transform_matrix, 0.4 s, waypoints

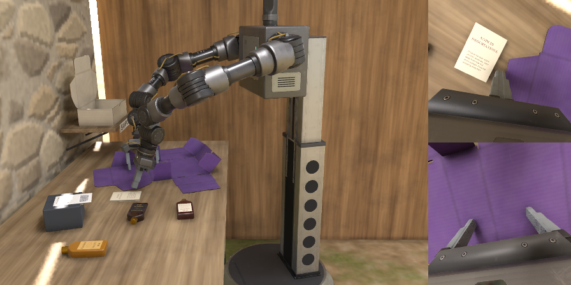R 593 -57 17, -3 34 -94, 100 9 0, 110. L 639 178 27, 37 4 -93, 9 -100 0, 0. Base. Camera 654 1681 617, -20 -94 -28, -98 22 -2
right matrix: -0.081 0.996 -0.029 0.593 0.938 0.086 0.336 -0.057 0.337 0.000 -0.942 0.017; gripper: 0.110
left matrix: 0.925 0.093 0.368 0.639 0.085 -0.996 0.038 0.178 0.370 -0.004 -0.929 0.027; gripper: 0.000
base: 0.000 0.000 0.000

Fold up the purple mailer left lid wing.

right matrix: -0.079 0.997 -0.028 0.593 0.938 0.084 0.335 -0.057 0.336 0.000 -0.942 0.006
left matrix: 0.924 0.092 0.371 0.641 0.085 -0.996 0.035 0.177 0.372 -0.001 -0.928 0.025
base: 0.000 0.000 -0.001
